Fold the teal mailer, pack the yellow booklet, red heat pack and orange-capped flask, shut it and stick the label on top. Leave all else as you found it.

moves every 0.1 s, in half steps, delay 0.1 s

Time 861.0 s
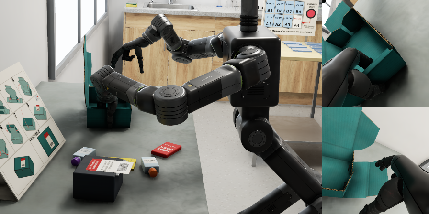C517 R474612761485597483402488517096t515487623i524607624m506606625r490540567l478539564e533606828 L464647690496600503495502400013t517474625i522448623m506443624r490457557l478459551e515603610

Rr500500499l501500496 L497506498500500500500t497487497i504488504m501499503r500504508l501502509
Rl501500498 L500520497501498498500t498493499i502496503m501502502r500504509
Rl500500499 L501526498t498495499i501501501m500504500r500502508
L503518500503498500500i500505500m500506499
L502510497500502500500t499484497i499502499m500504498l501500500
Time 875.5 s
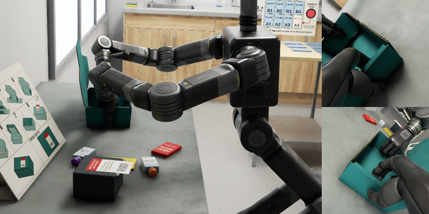C517 R457638746504598482523482404019t515529623i524564625m506563624r490541561l479540555e515611804 L464648691496600496484495401003t517470625i522450624m505453622r490456557l478459551e511602615

R500506500517500504500t501511497i499492498m499496499
R497506500515500503500t501512497i499491498m499495499
R497506500513500502500t502513496i499490497m500495498r500500499
R497508500512500501500t502513496i498489497m500494498
Rt502514496i498488497m500493498l500500499
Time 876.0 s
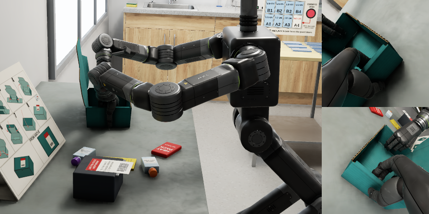C517 R457639747501600495524494403013t515533623i524562625m506560623r490541561l479540555e514609804 L464648691496600496484495401003t517470625i522449624m505453622r490456557l478459551e511602615

Rt502515495i498488496r499501499
R498506503502500501500t502517495i498488496
Rt502518494m499493497
R497508505
R497508505t502519493i498487495m500492496r500500499l500500499
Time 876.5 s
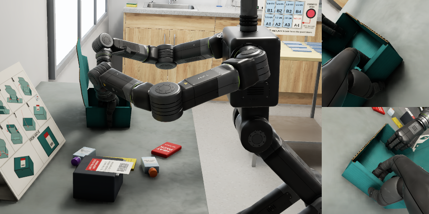C517 R457639747501600497524497403011t515534623i523561625m506559624r490542560l479541554e514609804 L464648691496600496484495401003t517470625i522449624m505453622r490456557l478459551e511602615

Rt502520493i498486495m500491496
R497508505t502521492i498485494m500491495
hold
Rt503522491i498484494m499489495r500501499
hold
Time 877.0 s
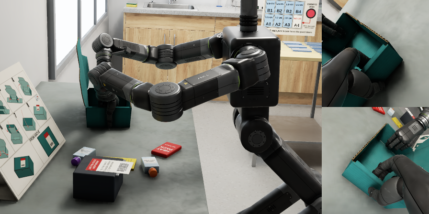C517 R457639747501600497524497403010t515535623i524560625m506559623r490541559l478541553e514609804 L464648691496600496484495401003t517470625i522449624m505453622r490456557l478459551e511602615

Rt503524490i497483493m499489494r500501499l500501499
hold
Rt503525489i497482493m500488494r500500499
Rt503526488i497482492m500487493l501500499
R497510505t502523490i497485494m499489494r500501499
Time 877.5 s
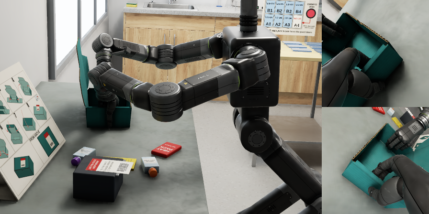C517 R457639747500600497524497403009t516536623i525560625m507558623r490542557l478541552e514609804 L464648691496600496484495401003t517470625i522449624m505453622r490456557l478459551e511602615

R499516504t501515494i497489496m499492496r500501499l500500499
R498520503t500510497i498491497m499495498r500501499
R498526503t501507498i498493497m500496498
R498530503t501505499i499494498m499497499
R498530503t500504499i499495499m500498500 L501530496
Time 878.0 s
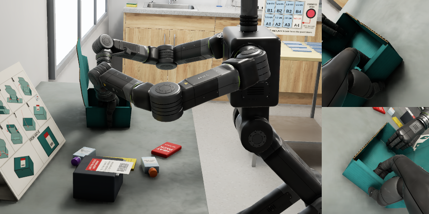C517 R457640747500600496524497403010t516534623i523559624m506558622r490544555l478541551e514609804 L464648691496600496484495401003t517470625i522449624m505453622r490456557l478459551e511602615

R497534505t500506499i500497500m500500501
R498536506m500501501
R498538506t500506498
R498538506t500506498i500498499
R500540507
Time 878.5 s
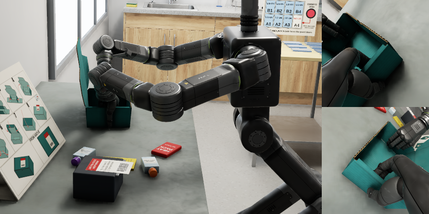C517 R457641746498600497525497403012t516532623i523559625m506559624r490543553l478541551e514610804 L464648691496600496484495401003t517470625i522449624m505453622r490456557l478459551e511602615

R499538509t499506499
Rt499506499m500501500
hold
hold
R500530507t500515495i499494498m500496498r500500504l501500501
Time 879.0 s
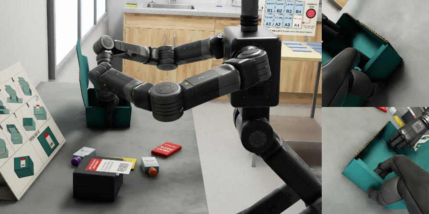C517 R457641746497600497525498403013t516531624i524559624m506559624r490543553l478541551e514610804 L464648691496600496484495401003t517470625i522449624m505453622r490456557l478459551e511602615

R498524506500500493500t502528488i498488495m499490495
R499516504501500496500t503535482i497484493m499487493
R499512502500500497500m500490495
R500506500t503535482i497486494m500491496r499500502l500500499
R500502497498502496500t503535483
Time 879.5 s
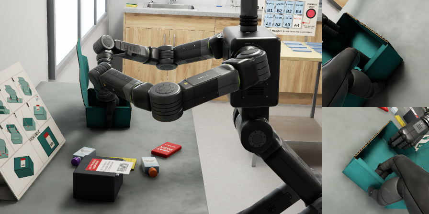C517 R457641746496600499526500403004t517534623i522554623m506552621r490543554l478541552e514610804 L464648691496600496484495401003t517470625i522450624m505453622r490456557l478459551e511602615

R500502497
R500500497497502498500
hold
hold
hold
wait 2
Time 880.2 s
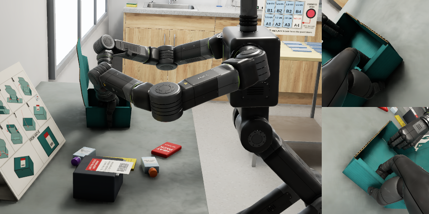C517 R457641747496600498525499403004t517535623i521554623m506552621r489544555l478541551e514610805 L464648691496600496484495401003t517470625i522450624m505453622r490456557l478459551e511602615

R500504497t502529486i500490496m500494496
R498510496t501525489i501492497m500495497
R498516496t501522491i500493498m500497498
R500520497t500521492i499495498m499498499
R500526497t500519493i499496499
R500532497t500518494m500499500
R500536497
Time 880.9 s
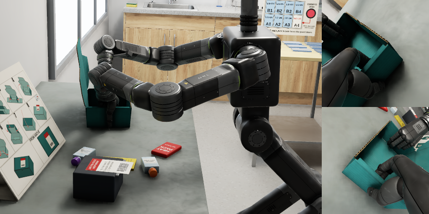C517 R457641746495600498525499403005t517533624i522554624m506552621r489543554l478541551e515610805 L464648691496600496484495401003t517470625i522450624m505453622r490456557l478459551e511602615

R498538499t500518494m500500501
R498540499t500517494
R498540499i500497499
R498540499 L499532494
hold
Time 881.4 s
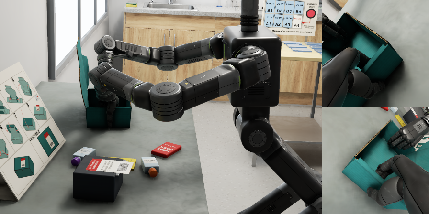C517 R457642746494600498525500403005t517532624i523553624m506552622r490543553l478541550e515611804 L464648691496600496484495401003t517470625i522450624m505453622r490456557l478459551e511602615

Ri499498499
hold
Rm500501500
Rt499515495i500499499
R498538499t499513497i501500500m500502501
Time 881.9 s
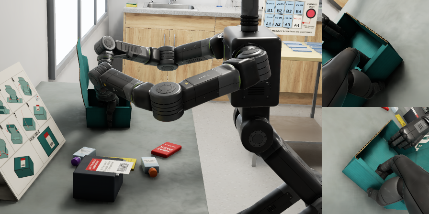C517 R457642746494600498526500403006t517532624i522553623m506553622r490543554l478541550e515611804 L464648691496600496484495401003t517470625i522450624m505453622r490456557l478459551e511602615

R498540499t499511497i500501500m500503501
R498542499t499510498
Rt499510498i500502501m500502501
R499540502t499509498m500502501
R498540503
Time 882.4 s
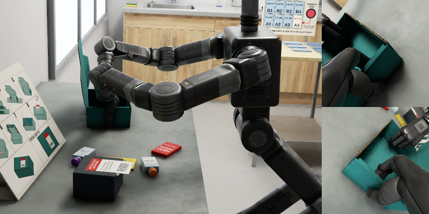C517 R457643745493600498525500403012t517529625i523555624m506556624r490543552l478541550e515611804 L464648691496600496484495401003t517470625i522450624m505453622r490456557l478459551e511602615

R494502501500500500500
hold
Rr500500503
R498506496t499509498i500498500m500498500
hold
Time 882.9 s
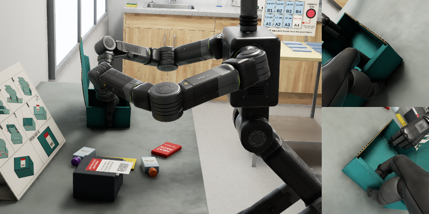C517 R456642746492600498526501403010t517531625i523555624m506556624r490543554l478541551e515611805 L464648691496600496484495401003t517470625i522450624m505453622r490456557l478459551e511602615

Ri500499500
R498518496497500493500
R498536496497502488500m501501500l501500501
R500544497496502485500r500500503
R498544499t499510497
Rt499511497r500500504
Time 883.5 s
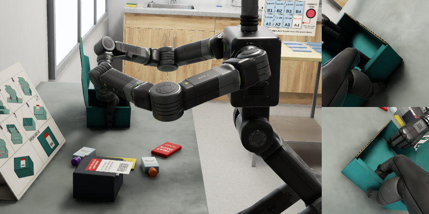C517 R457642745495600496525498403012t517529625i523554624m506556624r490543553l478541551e515611804 L464648691496600496484495401003t517470625i522450624m505453622r490456557l478459551e511602615

R493502500500500500500
hold
R494504498
hold
hold
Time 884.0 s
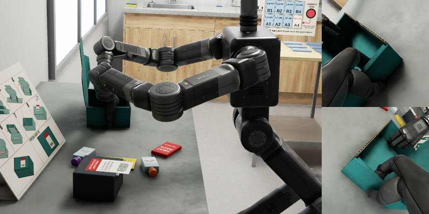C517 R456642746494600497525499403011t517530625i523554624m507556624r490543555l478541552e515611804 L464648691496600496484495401003t517470625i522450624m505454622r490456557l478459551e511602615

R498512496499500494500
R500528497499502492500
R501542498500502490500
R500544500500502490500
hold
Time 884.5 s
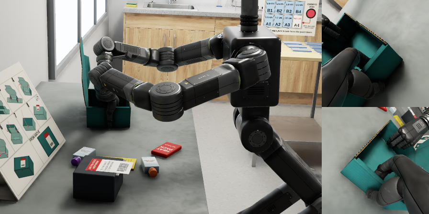C517 R456643745495600496525498403013t517528625i523554624m507556624r490543553l478541552e514611803 L464648691496600496484495401003t517470625i522450624m505453622r490456557l478459551e511602615

R500542503
R500542503
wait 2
R500542503
Rt499510498i500502500m500501500r500499505l500500502
R500544503t498506499i501505501m500504501r500498510l501498505
Rt498504499i501507501m500505501l501499504
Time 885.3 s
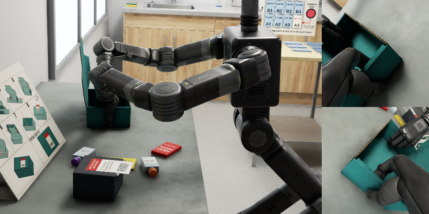C517 R456643745495600497525498403015t517527625i523557625m507558624r490542552l478541554e514612803 L464648691496600496484495401003t517470625i522450624m505453622r490456557l478459551e511602615

Rt498505499r500498511l501499505
Rt498507498r500499512l501499504
Rt498509498r500499514
Rt497510498r500499515
Rt497511498r500500516
Rt497512498r500500517
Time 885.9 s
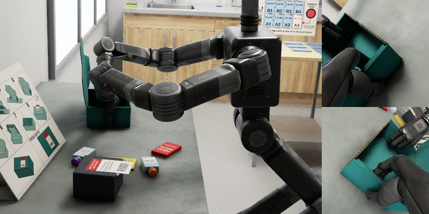C517 R456643745494600497525498403021t516526625i524562625m507562625r490541555l479539560e514612803 L464648691496600496484495401003t517470625i522450624m505453622r490456557l478459551e511602615

Rt497514497r500500518
Ri500501500m500501500r500501518 Lt501471489r500501499
R499542504t496508497i500507500m500507500r500501519 L501530496t500485496i499504499m500502499
R499538504500502490500t496502497i500512500m500512500r500502519 L501528496t500501500i500499500m500499500r500499500
R496508502496502495500t498495498i500516500m500516500r499502514 L501524496r500499500
R496490502t498492498i500512500m500512500r500499510 L501518496t500501499i500497500m500498500
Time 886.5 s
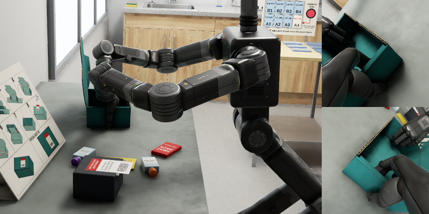C517 R457646744496600498525499403032t514524624i524571625m507571625r490545572l479539559e514613803 L464648691496600496484495401006t517472625i522450623m505453622r490455557l478459551e511603615

R496472502496504499500t499491499m500507500r500497506 L501510496499500502500t500500499i500496501m500497500
R498458503496506499500t501492500r500497500 L501504496500500503500t500501500i500494502m500496501r500501500
R501440506498510496500t502495501r500496496 L501492496t499505500i501484503m500486502r500501502l501502502
R506426509500512493500r501497494 L502476497t498509500i501478503m500480503r500502504l500502505
R511426498500518493500t502499501r501498490 L504456498502496501500t498512499i501472501m501478502r500505506l500502505
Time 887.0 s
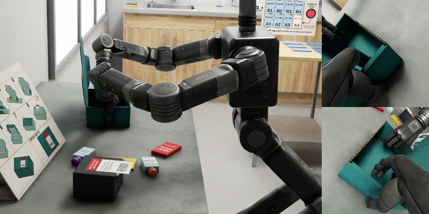C517 R456636745499600497520498402053t514513624i524580625m507581625r489541577l479539559e514609804 L464646691496600496484495401027t517478625i522435625m505438624r490456559l479460553e511602614

R514440480502526494500t501500501r501499490 L505440496504492501500t499510499i501481500m501482501r500502504
R517466456503532495500r500500493 L506428487510482497500t499505500i501492500
R518488434505538496500 L507418476515466493500i501500500r500500502l501500502e521470456
R518512430504536498500r500500498 L505418462521454491500i500502500r500500502
R515528442503528500500 L500430451524448490500
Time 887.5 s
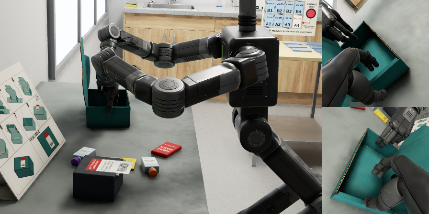C517 R460628735502600500494500400053t515513625i524580625m507581625r490540567l479539559e513608804 L465629687498600504504504400053t515487624i524419625m506420625r490459565l479461558e515596606

R511544464500518500500 L491446444525444489500i500500501r500501501l500500501
R507556480e510524500 L483458438525444486500r500501501l500500501
R505562493500502500500 L478468435526444484500
R504564498 L479470433528444485500
R503556500 L479470433526444487500
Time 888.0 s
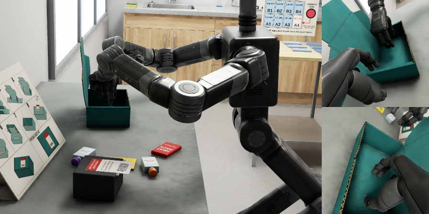C517 R461640730502600501486501401053t515513625i524580625m507581625r490540566l479539559e515612803 L461619674502597524546520414053t515487624i524419626m506420625r490460566l479461559e526595595

R503544500 L479470433526444487500
R503524500 L466474441523452489500
L446484454517464490500
R500502503 L434494472509478494500e477496515
R500502503 L434502490
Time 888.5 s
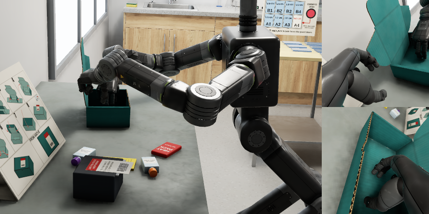C517 R462647729502600501486501401053t515513625i524580625m507580625r490540566l479539559e517617803 L450613660498590543578528444053t515487624i524419626m506420625r490460566l479461559e534594588

L453504496
Rm499501501
hold
L503498502
hold
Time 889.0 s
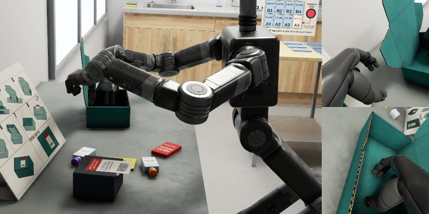C517 R462647729502600500486501401053t515513625i524580625m506580625r490540566l479539559e517617803 L444614659498590543579528445053t515487624i524419626m506420625r490460566l479461559e530594591

Rm500502501 L500498503
hold
L500498503
L500498503
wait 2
Rm500503501
R500506503
R500512503
R503518502
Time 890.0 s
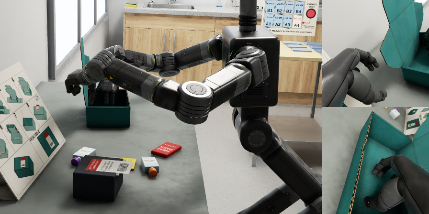C517 R461647729502600500486500401053t515513625i524580625m507580625r490540566l479539559e517617803 L444614660498590543579528445053t515487624i524419626m506420625r490460566l479461559e530594591

R503522502
R502526504m499504501
R502528504
R502530504i500501500
Rm499505501
hold
